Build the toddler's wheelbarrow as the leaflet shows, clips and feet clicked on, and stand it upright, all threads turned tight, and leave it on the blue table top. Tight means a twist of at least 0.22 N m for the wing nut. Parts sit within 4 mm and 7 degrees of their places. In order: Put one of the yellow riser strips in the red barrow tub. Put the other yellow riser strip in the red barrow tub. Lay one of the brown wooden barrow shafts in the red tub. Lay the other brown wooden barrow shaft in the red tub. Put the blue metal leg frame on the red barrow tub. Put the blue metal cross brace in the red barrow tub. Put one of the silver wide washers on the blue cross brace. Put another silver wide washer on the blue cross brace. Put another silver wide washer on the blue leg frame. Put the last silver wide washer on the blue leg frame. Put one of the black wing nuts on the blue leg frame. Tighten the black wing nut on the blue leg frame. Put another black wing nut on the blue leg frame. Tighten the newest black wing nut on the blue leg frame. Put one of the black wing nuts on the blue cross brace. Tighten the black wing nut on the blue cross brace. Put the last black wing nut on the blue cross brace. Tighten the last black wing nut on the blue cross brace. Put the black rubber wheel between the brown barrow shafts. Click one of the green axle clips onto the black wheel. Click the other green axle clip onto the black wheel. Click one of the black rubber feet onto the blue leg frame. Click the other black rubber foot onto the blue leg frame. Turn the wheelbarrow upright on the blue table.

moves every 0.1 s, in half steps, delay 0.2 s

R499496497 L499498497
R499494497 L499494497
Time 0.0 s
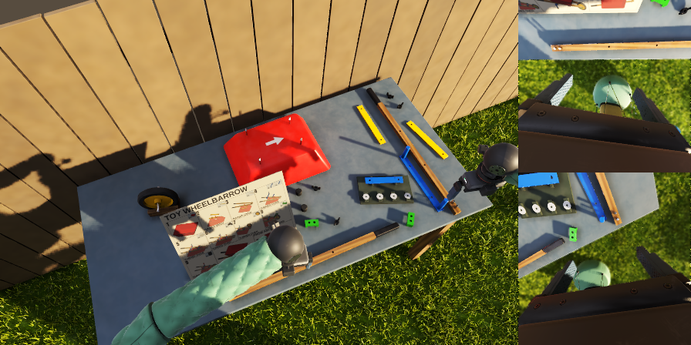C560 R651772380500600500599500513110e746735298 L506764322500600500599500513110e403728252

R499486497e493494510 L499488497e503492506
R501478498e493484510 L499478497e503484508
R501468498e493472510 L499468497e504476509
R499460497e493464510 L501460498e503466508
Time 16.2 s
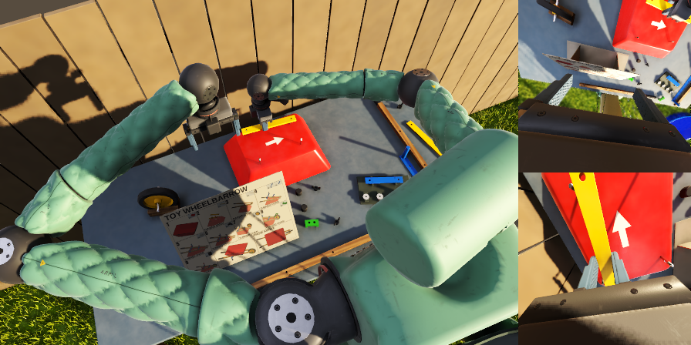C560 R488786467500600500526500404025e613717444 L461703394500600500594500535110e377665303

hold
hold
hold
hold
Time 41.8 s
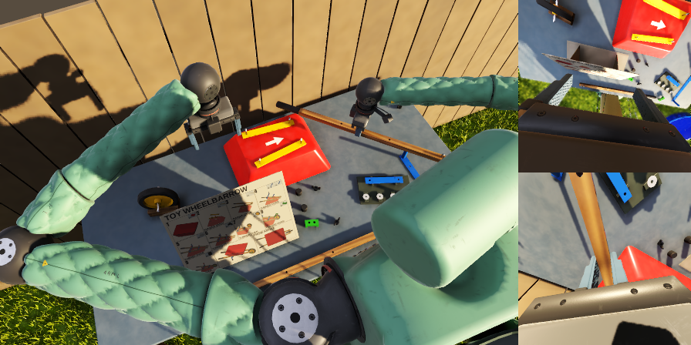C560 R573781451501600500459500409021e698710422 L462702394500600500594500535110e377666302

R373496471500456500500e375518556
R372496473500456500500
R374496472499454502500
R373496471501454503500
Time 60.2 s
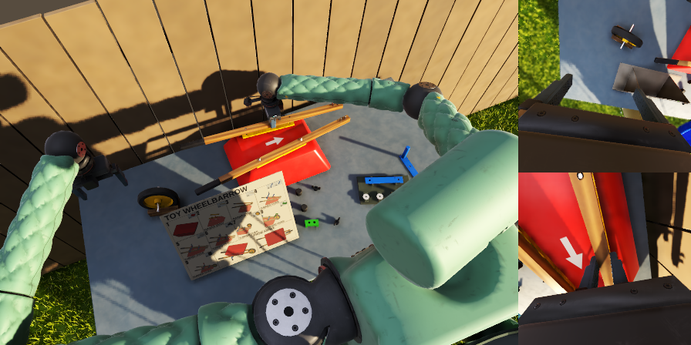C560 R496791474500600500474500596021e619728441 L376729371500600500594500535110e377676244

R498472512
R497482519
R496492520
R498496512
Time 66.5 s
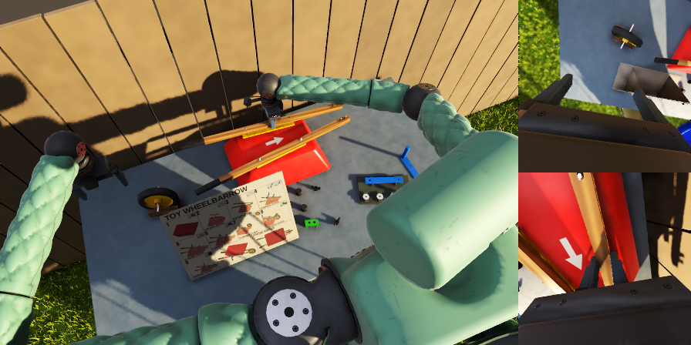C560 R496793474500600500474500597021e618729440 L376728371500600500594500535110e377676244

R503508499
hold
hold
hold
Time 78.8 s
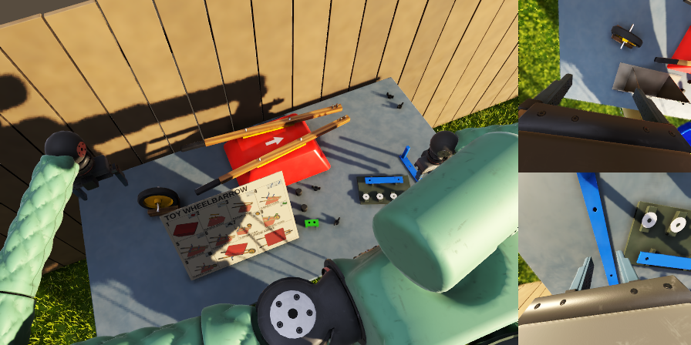C560 R640816423500600500407500464042e739694382 L376728371500600500594500535110e376676245

R500500500
R500500500
hold
hold
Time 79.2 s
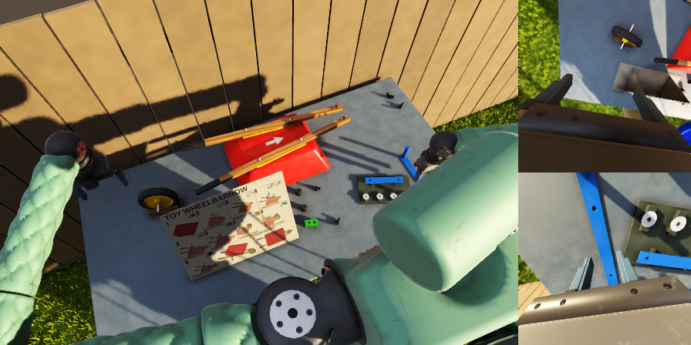C560 R639816423500600500407500464042e739694382 L376728371500600500594500535110e376676245

hold
R501518498e489508517
R501538498
R500544500
R501542498
R501524498
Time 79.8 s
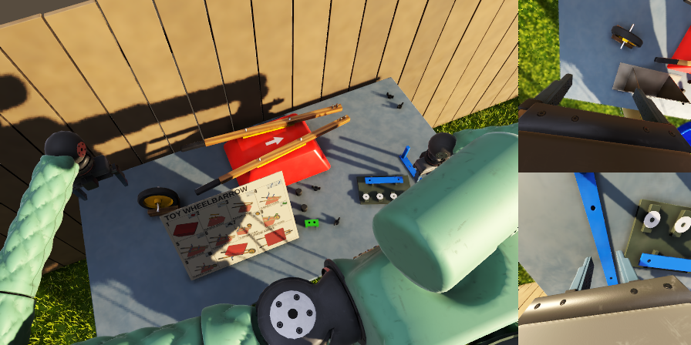C560 R639820423500600500407500464042e737696384 L376728371500600500594500535110e376676245

hold
hold
R501498498500500500460
R501498498500500500460
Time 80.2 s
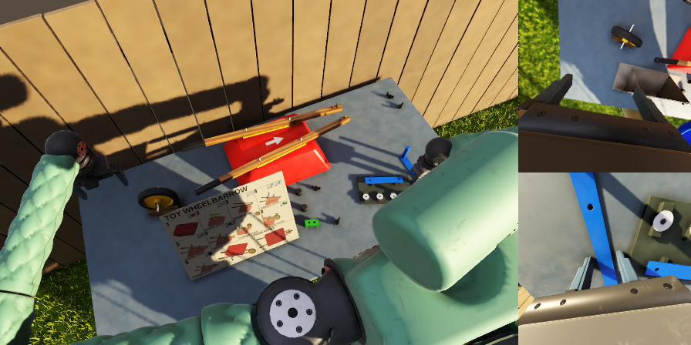C560 R639826423500600500407500464042e736699386 L376728372500600500594500535110e376676245

R501498498500500500460
R503498499500500500468
hold
hold
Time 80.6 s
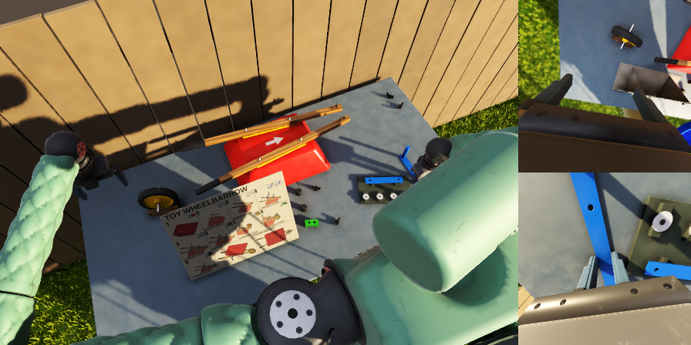C560 R639826423500600500407500464025e736699386 L376728371500600500594500535110e376676245

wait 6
R502482496
R499460497500498500500
R496424500500496500500
R488396501500492500500
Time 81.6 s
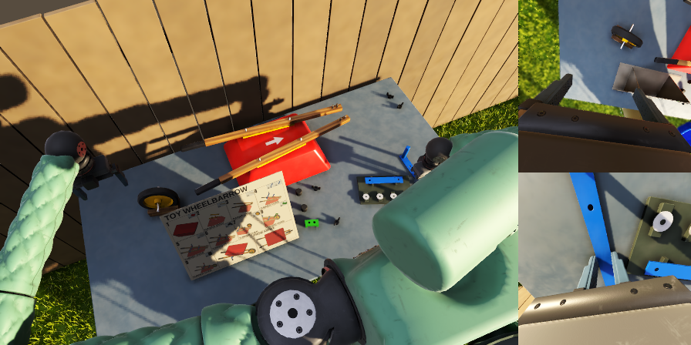C560 R639825423500600500407500464025e736698386 L376728371500600500594500535110e376676245

R471384503500484500500
R453380507500474500500
R428396512500460500500
R408416517500446500500
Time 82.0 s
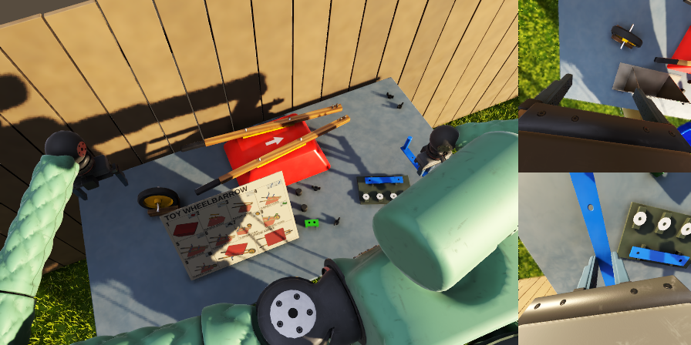C560 R636806423500600500409500458025e740691382 L376728371500600500594500535110e376676245

R392444520500438500500e439536586
R385466521500434500500e424542598
R381480521500432500500e413546601
R380488518499430502500e400548599
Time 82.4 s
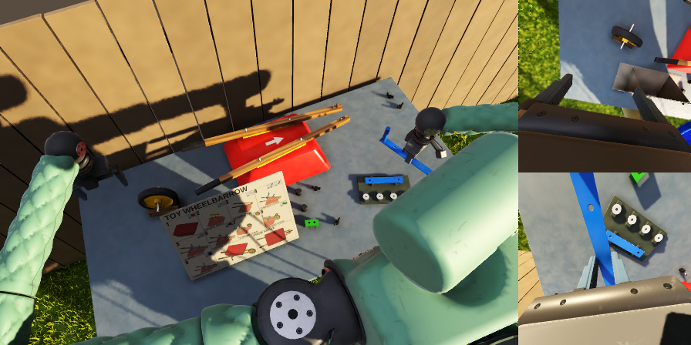C560 R618788426500600500430500428025e733694392 L376728371500600500594500535110e376676245

R382492519501432503500e399538594
R380494518502430501500
R381492521502430501500
R381492521500432500500
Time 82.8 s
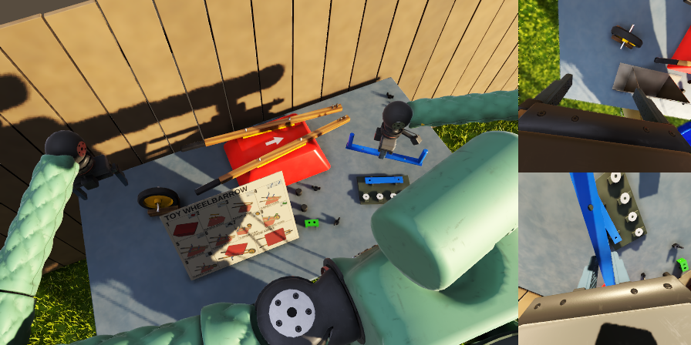C560 R592785431500600499474500403025e714703412 L376729372500600500594500535110e376676245

R383492520499432502500
R382492519499430502500e378510569
R383492520502432501500e376502564
R381492521502432501500
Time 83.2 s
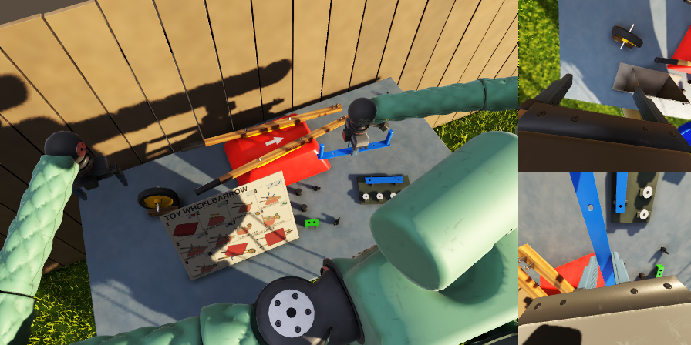C560 R566784435500600499525499403025e690709428 L376729371500600500594500535110e376676244

R381492521502430501500
R383490520502430501500
R385490521499432502500
R383490520499430502500
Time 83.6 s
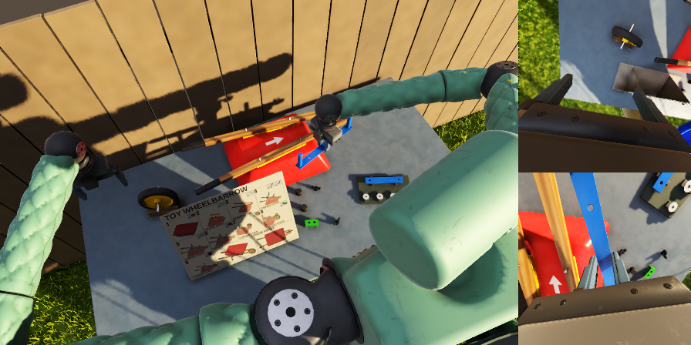C560 R540783440500600500570500428025e665709440 L376729371500600500594500535110e377676244

R383490520502432501500
R383492520502432501500
R379490520502430501500
R383492520501430503500
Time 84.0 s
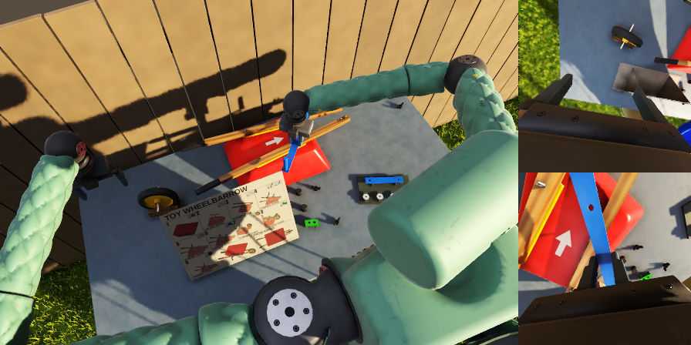C560 R515782444500600500596500471025e640707446 L376729371500600500594500535110e377676244

R393494518499436502500
R403498517500442500500
R443512509502466501500
R478526502
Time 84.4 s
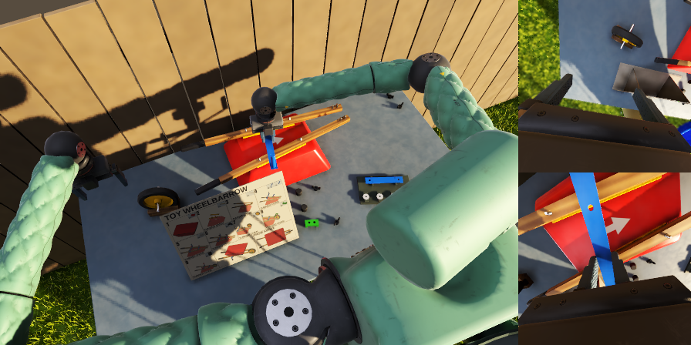C560 R489782449500600499598500521025e615705448 L376729371500600500594500535110e377676244

R502520501501498503500
hold
R504498500
hold
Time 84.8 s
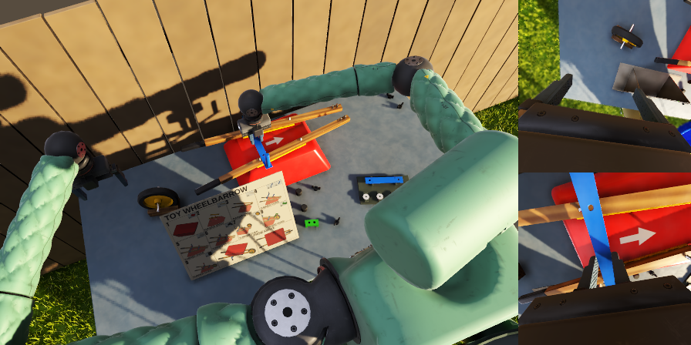C560 R481786450500600500593500536025e607707447 L376729371500600500594500535110e377676244

hold
hold
hold
hold
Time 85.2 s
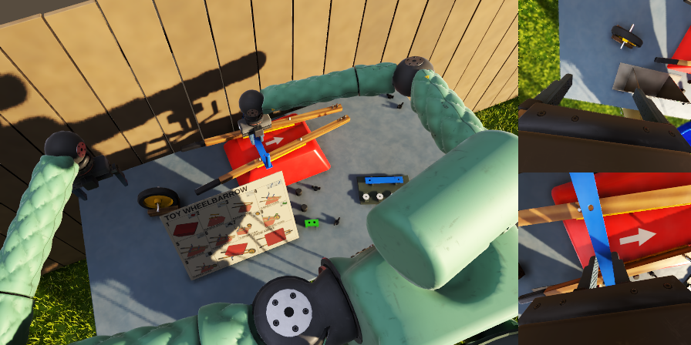C560 R481786450500600500593500537025e607707447 L376729371500600500594500535110e377676244

R505494498
R505494498
R505494498
hold
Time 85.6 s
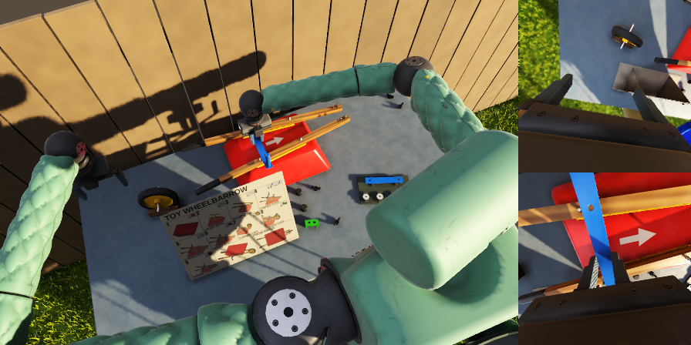C560 R482786450500600500593500536025e607707447 L376729371500600500594500535110e377676244

hold
hold
R493496496
R485498494
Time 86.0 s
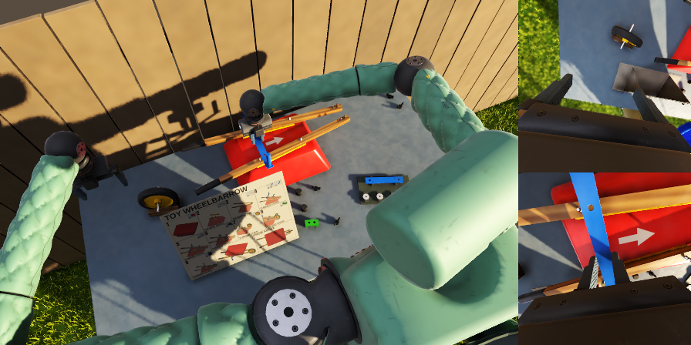C560 R482786450500600500593500536025e607707447 L376729371500600500594500535110e377676244

R479500493
R480502494
R488502496
R497504496
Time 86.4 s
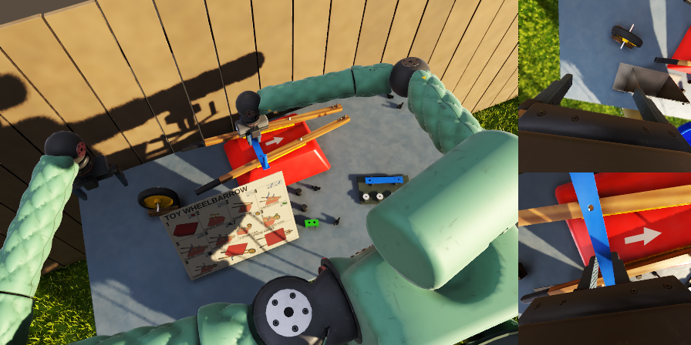C560 R478786449500600500593500536025e604707446 L376729371500600500594500535110e377676244

R504506497
R504506497
R503504499
hold
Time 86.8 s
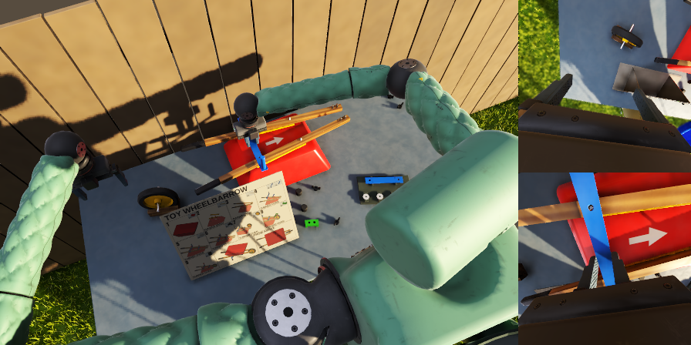C560 R477788449500600500593500536025e602708446 L376728371500600500594500535110e377676244

hold
hold
hold
R503506499
R503514499
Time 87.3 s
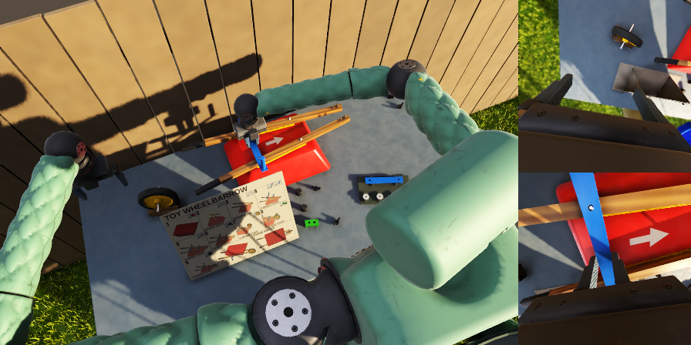C560 R477789449500600500593500536025e602708446 L376729371500600500594500535110e377676244

R504512497
R503502499
hold
hold
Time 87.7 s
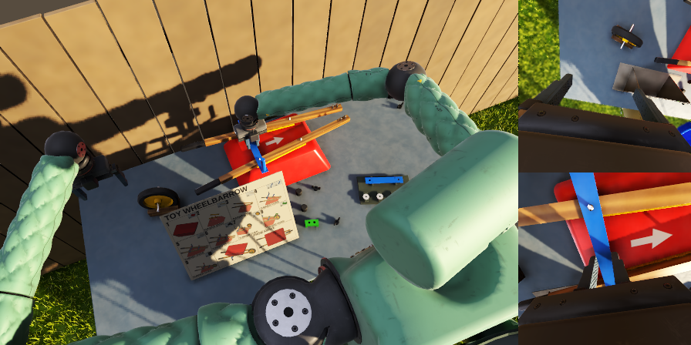C560 R477791449500600500593500536025e602710445 L376729371500600500594500535110e377676244

hold
hold
hold
hold
hold
R501498498500500500517
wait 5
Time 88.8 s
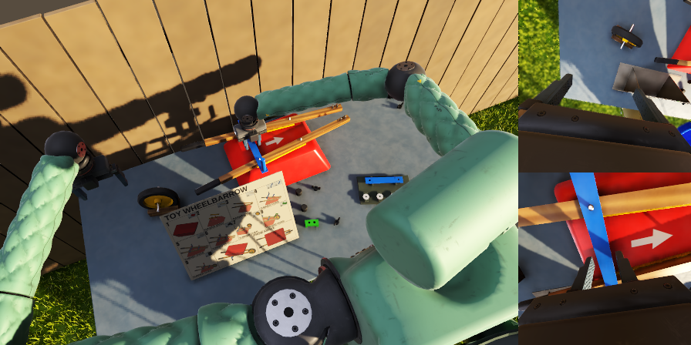C560 R477791449500600500593500537042e601710445 L376728371500600500594500535110e377676244

R504486500
R505470498
R521450495500508500500
R549436488500520500500
R582442482500534500494
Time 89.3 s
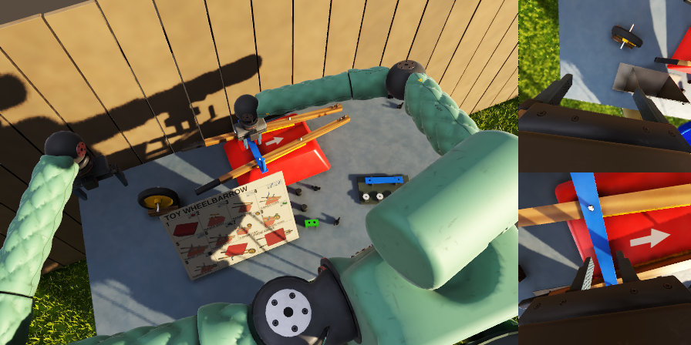C560 R477789449500600500593500536042e602708446 L376729371500600500594500535110e377676244

R612466476500548500500
R628490472500556500500
R635498471500558500500
R635500471498558499500
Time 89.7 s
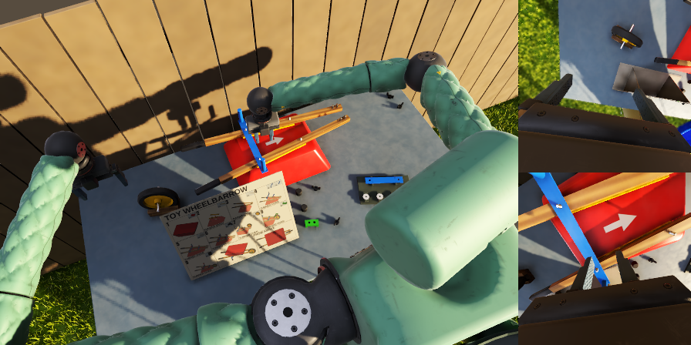C560 R492779446500600500599500514036e618704448 L376728371500600500594500535110e377676244

R631500470498558499500
R630500471500558500500e616504477
R633498471500558500500e621500471
R630498471498556499500e618502465
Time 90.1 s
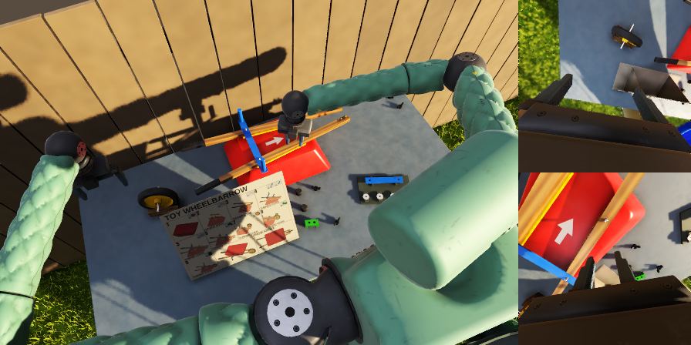C560 R520779440500600501596501472036e645706446 L376728371500600500594500535110e377676244

R633498471498558499500e617500458
R632498472500558500500
R632498472500558500500
R633500471500558500500
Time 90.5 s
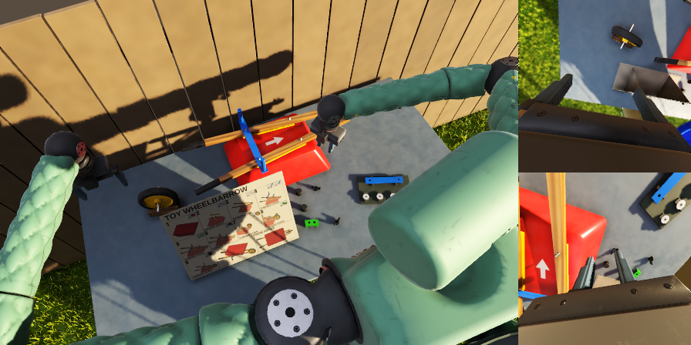C560 R547779434500600501576501435036e673705438 L376728371500600500594500535110e377676244

R633502471500558500500
R629512473500556500500
R625528473498554499500e599482423
R612554476498548499500
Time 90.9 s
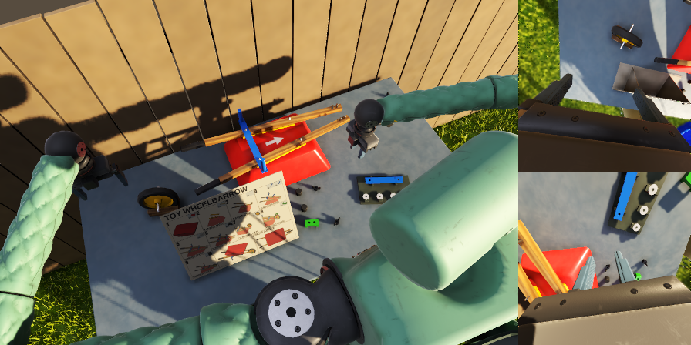C560 R575779428499600501542501409036e700703423 L376728371500600500594500535110e377676244

R589580481500538500500
R567604485500528500500
R540610492500518500500
R521598495e487532502
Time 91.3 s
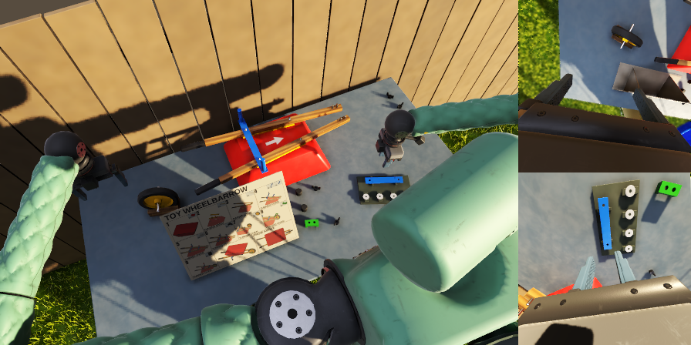C560 R598790424500600501508501400036e719701407 L376728371500600500594500535110e376676244

R509572496
R503536499
hold
R501500498
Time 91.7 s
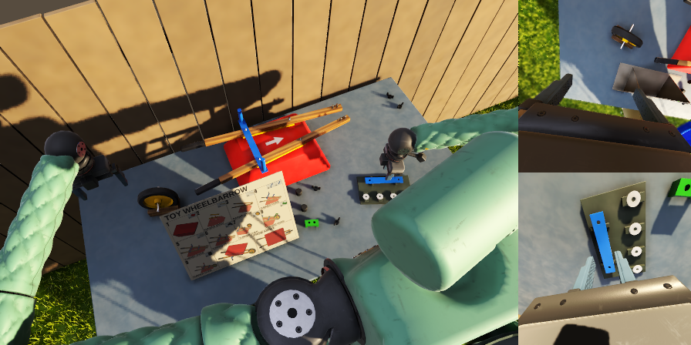C560 R604810423500600501500501400036e719707405 L376729372500600500594500535110e376676245

hold
hold
hold
hold
